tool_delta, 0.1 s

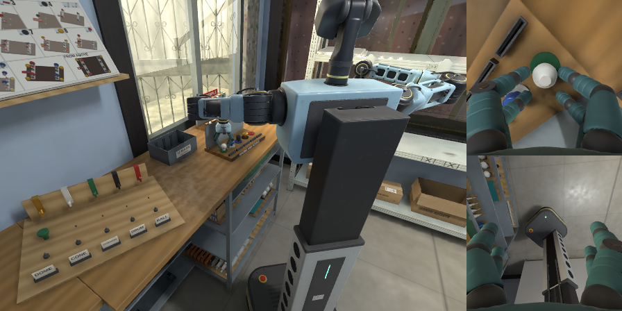R 562 405 1040, 0 100 0, 83 0 -56, 112, tips 19 -66 131, 19 66 131, -19 66 131, -19 -66 131. L -52 614 1136, 0 100 0, -100 0 -9, 33, tips 19 25 131, 19 -25 131, -19 -25 131, -19 24 131. Base. Camera 676, 0 52 86, 100 0 0

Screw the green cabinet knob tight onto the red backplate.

R500500500500500500500i500500500m500500500r500500500 L500510500500499430499t500500500i500500500m500500500r500500500 B500500500
